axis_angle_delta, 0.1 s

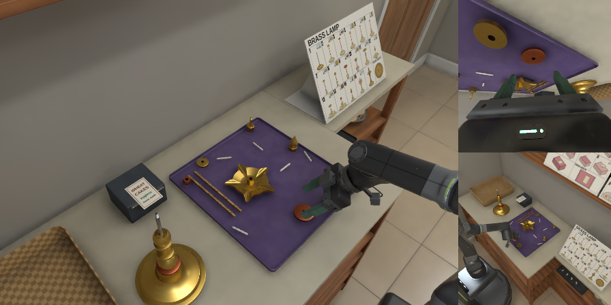R 451 -87 65, 55 29 -79, -47 88 0, 78. Base. Camera 265 489 835, 43 -54 -72, -78 -63 1

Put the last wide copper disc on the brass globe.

position: 0.0 0.0 -0.5; rotation: 0.57 0.04 0.82 0.1
base: 0.0 0.0 0.0
